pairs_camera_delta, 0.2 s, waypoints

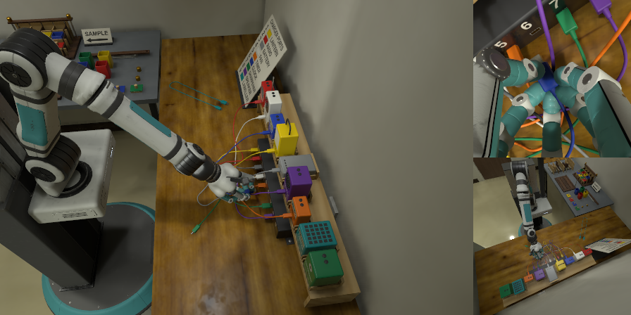R 24 109 1002, 60 42 68, -78 48 39, 12, tips 0 -25 145, 15 -4 149, 7 7 144, -5 6 146, -12 -4 149. Base. Camera 906, 1 -63 -78

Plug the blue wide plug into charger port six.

position x=+14 y=+8 z=+12 rotation rx=+0.0 ry=+0.3 rz=+0.5 grip=-12 thumb thumb_x=+0 thumb_y=+5 thumb_z=-2 index index_x=-18 index_y=+5 index_z=-10 middle middle_x=-6 middle_y=-6 middle_z=-5 ring ring_x=+8 ring_y=-10 ring_z=-7 little little_x=+17 little_y=+6 little_z=-10 | base forward=+0 left=+0 turn_left=+0.0
